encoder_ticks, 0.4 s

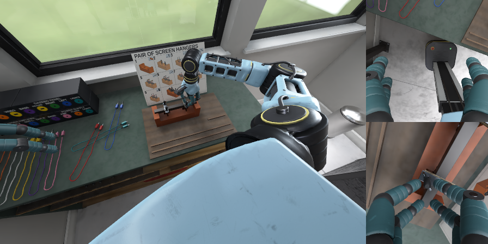R joints 49 68 -55 108 75 -91 28, 439 -326 136, 0 0 -100, 99 13 0, 17, tips 18 -16 131, 19 17 130, -19 12 131, -19 -12 130. L joints 134 58 -105 121 -59 98 -28, 361 198 379, 0 0 -100, 0 -100 0, 112, tips 19 66 131, 19 -66 131, -19 -66 131, -19 66 131. Torso joints 744. Base. Head -36 58. Camera 109 -41 629, 42 -31 -85, -59 -81 0
2606,2821,1417,3281,2902,1016,2371,17,18,-16,131,19,17,130,-19,12,131,-19,-12,130,3572,2704,853,3423,1380,3160,1733,112,19,66,131,19,-66,131,-19,-66,131,-19,66,131,744,0,0,2048,1636,2713

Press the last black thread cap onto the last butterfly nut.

2607,2823,1420,3287,2903,1013,2373,18,18,-17,131,19,17,131,-19,16,131,-19,-16,131,3572,2704,853,3423,1379,3160,1733,112,19,66,131,19,-66,131,-19,-66,131,-19,66,131,744,0,0,2048,1636,2713
